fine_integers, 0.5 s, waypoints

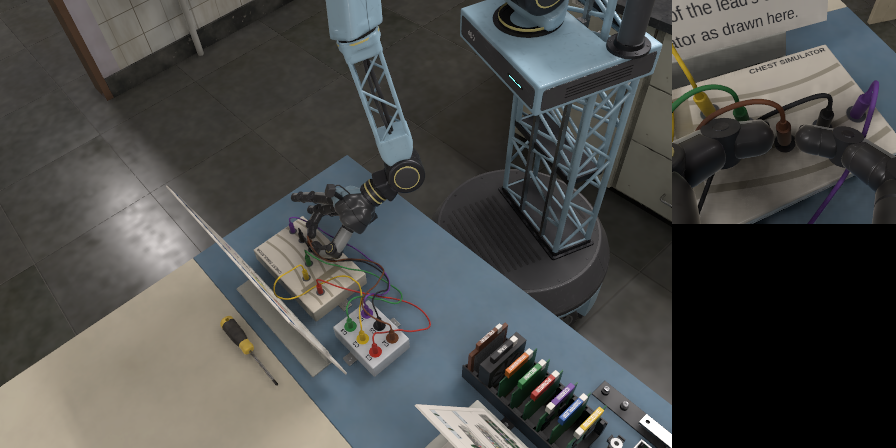R 717 212 66, 84 -6 -53, -10 -99 -5, 15, tips 0 -20 158, 30 125 157, 0 19 159, -30 122 159. Base. Camera 817 1086 1157, -12 -63 -77, -93 34 -13
71704,21228,6640,27400,-1677,15136,1506,0,-1982,15781,3034,12489,15665,0,1854,15935,-3034,12218,15933,0,0,0

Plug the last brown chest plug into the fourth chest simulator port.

72078,21198,6501,27647,-1564,14373,1911,0,-2210,15773,3034,12480,15674,0,1954,16035,-3034,12530,15610,-1,5,0
